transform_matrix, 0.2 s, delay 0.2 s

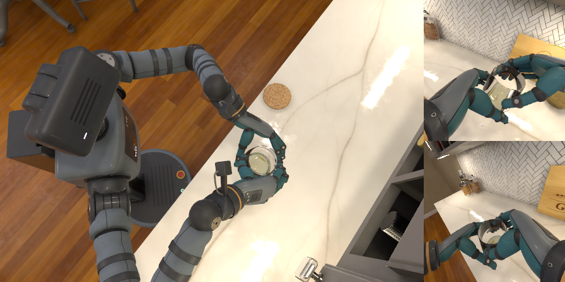R 440 -126 270, 23 71 -67, 95 -31 0, 68, tips 15 7 125, 21 88 126, 4 91 125, -13 88 122, -27 87 109. L 443 -118 223, -8 -76 -65, -99 11 -1, 94, tips 15 8 124, 21 -101 125, 4 -103 125, -12 -102 122, -28 -102 103. Camera 306 -266 984, 3 28 -96, 99 -13 0
right matrix: 0.207 0.952 0.227 0.440 0.637 -0.308 0.707 -0.126 0.742 -0.001 -0.670 0.270; gripper: 0.068; thumb: 0.015 0.007 0.125; index: 0.021 0.088 0.126; middle: 0.004 0.091 0.125; ring: -0.013 0.088 0.122; little: -0.027 0.087 0.109
left matrix: -0.073 -0.994 -0.076 0.443 -0.641 0.106 -0.760 -0.118 0.764 -0.006 -0.645 0.223; gripper: 0.094; thumb: 0.015 0.008 0.124; index: 0.021 -0.101 0.125; middle: 0.004 -0.103 0.125; ring: -0.012 -0.102 0.122; little: -0.028 -0.102 0.103

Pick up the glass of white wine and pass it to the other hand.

right matrix: 0.207 0.951 0.228 0.440 0.637 -0.308 0.707 -0.127 0.743 -0.001 -0.670 0.270; gripper: 0.053; thumb: 0.016 0.026 0.124; index: 0.020 0.082 0.126; middle: 0.004 0.080 0.124; ring: -0.012 0.086 0.122
left matrix: -0.074 -0.994 -0.076 0.442 -0.641 0.106 -0.760 -0.118 0.764 -0.007 -0.645 0.223; gripper: 0.083; index: 0.021 -0.092 0.125; middle: 0.004 -0.088 0.126; ring: -0.012 -0.090 0.122; little: -0.028 -0.093 0.108
